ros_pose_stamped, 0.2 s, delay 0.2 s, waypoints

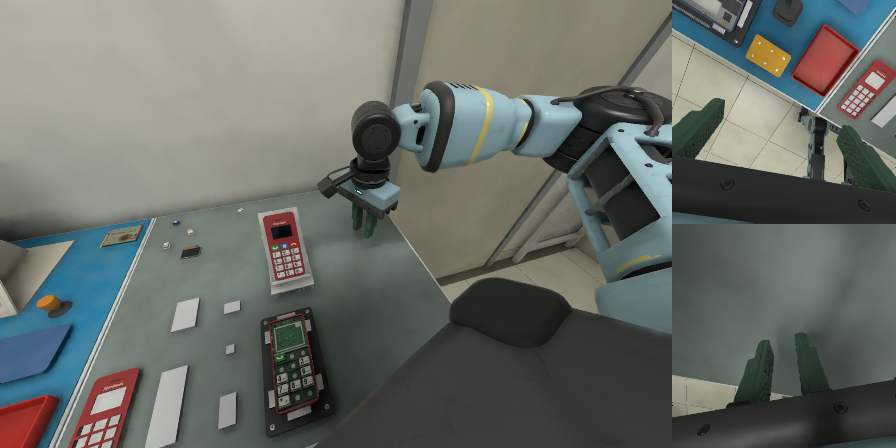R 468 -295 66, 0 0 -100, 99 14 0, 23. L 417 365 214, 0 0 -100, 0 -100 0, 110. Base. Head -35 43. Camera 214 -47 405, 60 -42 -68, -57 -82 0
right_pose: {position: {x: 0.4678, y: -0.2955, z: 0.0656}, orientation: {x: -0.656, y: -0.755, z: 0.001, w: 0.002}}
right_gripper: {position: 0.0226}
left_pose: {position: {x: 0.4170, y: 0.3645, z: 0.2138}, orientation: {x: 1.000, y: 0.000, z: 0.001, w: 0.000}}
left_gripper: {position: 0.1100}
base: {forward: 0.0000, left: 0.0000, turn_left: 0.000}
head: {pan: -0.609, tilt: 0.751}

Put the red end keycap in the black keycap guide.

right_pose: {position: {x: 0.4961, y: -0.3198, z: 0.0648}, orientation: {x: -0.710, y: -0.704, z: 0.000, w: 0.000}}
right_gripper: {position: 0.0221}
left_pose: {position: {x: 0.4168, y: 0.3645, z: 0.2131}, orientation: {x: 1.000, y: 0.000, z: 0.000, w: 0.000}}
base: {forward: 0.0004, left: -0.0006, turn_left: 0.000}
